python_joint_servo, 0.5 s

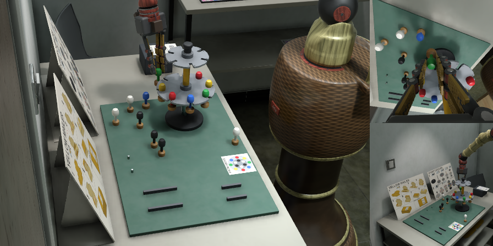R joints 18 18 42 71 15 60 -135, 607 -120 178, -9 25 -96, -95 -32 0, 22. Torso joints 263. Base. Camera 1055 1434 1146, -27 -76 -60, -95 31 4
arm.servo_j([0.308, 0.314, 0.727, 1.234, 0.253, 1.042, -2.349])
arm.gripper.move(0.022)
torso.move(0.263)
base.move(0.000, 0.000, 0.000)

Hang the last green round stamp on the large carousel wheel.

arm.servo_j([0.275, 0.259, 0.759, 1.298, 0.258, 0.994, -2.327])
arm.gripper.move(0.018)
